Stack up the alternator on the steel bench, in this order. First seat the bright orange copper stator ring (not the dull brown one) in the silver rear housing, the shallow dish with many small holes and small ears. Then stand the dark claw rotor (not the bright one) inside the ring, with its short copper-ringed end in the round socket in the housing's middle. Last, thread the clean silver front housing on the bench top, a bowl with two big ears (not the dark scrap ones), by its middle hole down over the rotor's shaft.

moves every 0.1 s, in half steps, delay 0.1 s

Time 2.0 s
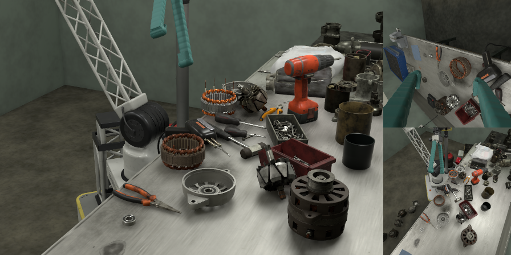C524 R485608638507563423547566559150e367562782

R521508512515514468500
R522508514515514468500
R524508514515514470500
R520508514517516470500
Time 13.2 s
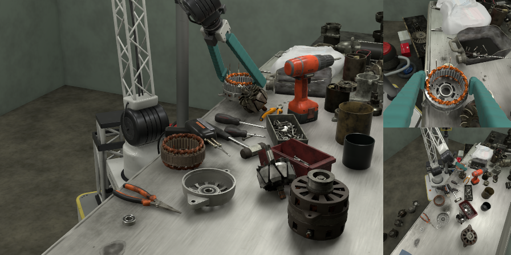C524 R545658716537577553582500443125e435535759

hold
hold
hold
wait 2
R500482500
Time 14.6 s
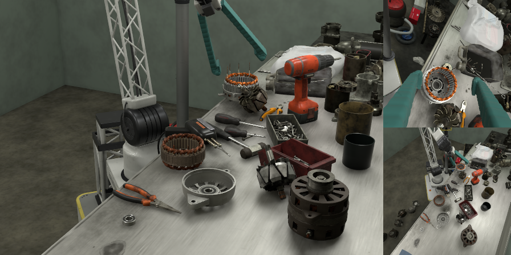C524 R541640712542583537590458491141e422541777

R477480474439438474460
R477484472437438478460
R477486472438438480460
R479490470436436485460
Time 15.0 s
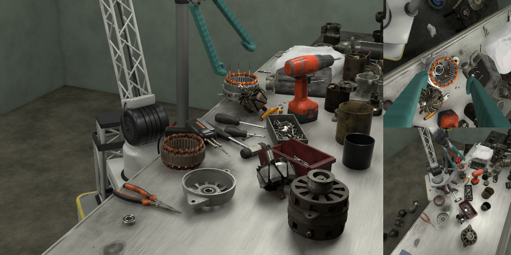C524 R537636707547586520571450550108e413547790

R477490470434436489460
R477492468435436493460
R478494466433438497500
R480496464434438501500
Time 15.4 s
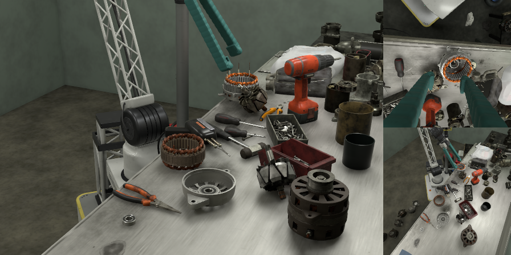C524 R532634700550587503532478592072e405553801

R480498466432438503500
R484504463432438507500
R484506465435440511500
R492510467441448512500
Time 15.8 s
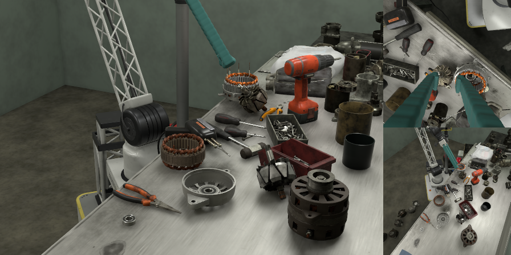C524 R529634693551585485486525596050e392560806

R495512474449456511500
R497512476455460513500
R502516478461466512500
R506518481467470512500
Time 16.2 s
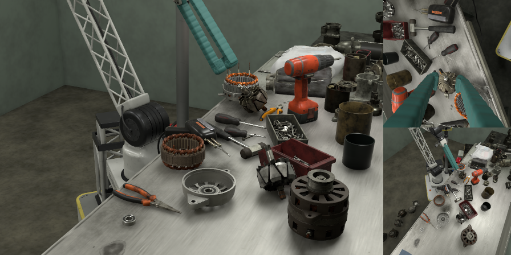C524 R528636687551581471452554569050e374564797

R510522483469474511500
R510520483471476511500
R515524486479480508500
R519524494488488505500
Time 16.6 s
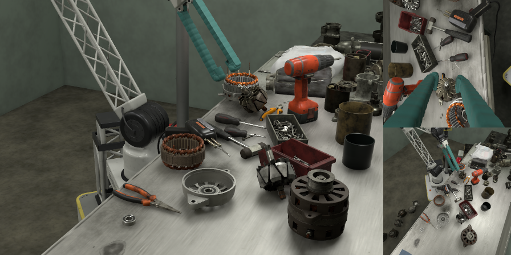C524 R529640683550578463436562544050e362565780

R514516499494494501500
hold
hold
R500500500502500500500
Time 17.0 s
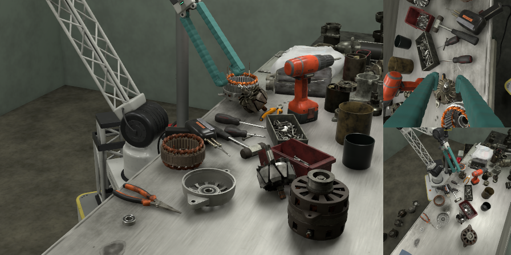C524 R532644682551577461432564536050e360564774

hold
hold
hold
R510508501
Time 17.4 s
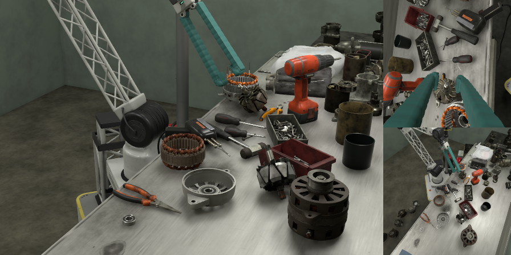C524 R532644682551577461432563537050e361564776

R520518500
R532532501
R536538502
R538540502
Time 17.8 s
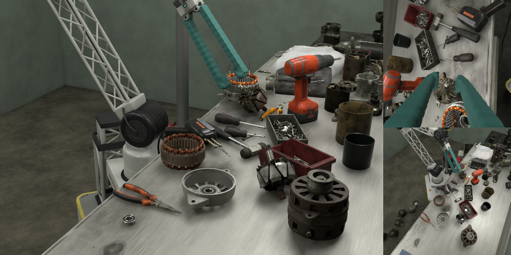C524 R535647682550577461432563537050e362562769

R534536502
R524526501
R516516500
hold
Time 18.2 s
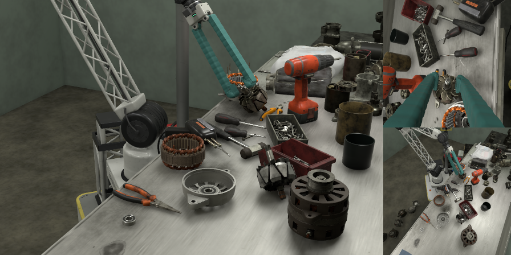C524 R542655682550577461432563537050e367557760

R502504500
R500500500500500500500
R500500500500500500460
R500500500500500500460
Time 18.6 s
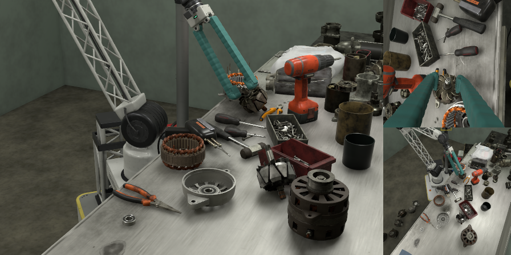C524 R543656682550577461432563537050e368557760

R500500502500500500460
R500500500500500500460
R500500500500500500460
R500500500500500500467
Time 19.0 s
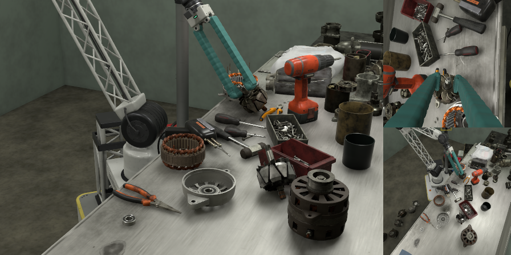C524 R543655682550577461432563537033e368557760

hold
hold
hold
hold
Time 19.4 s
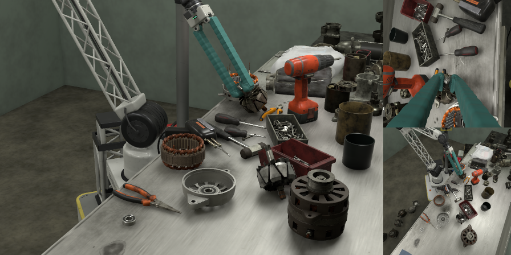C524 R543656682550577461432563537016e368557760

hold
hold
R502498500504504502500
R502498502506508503500
R502496502513512507500
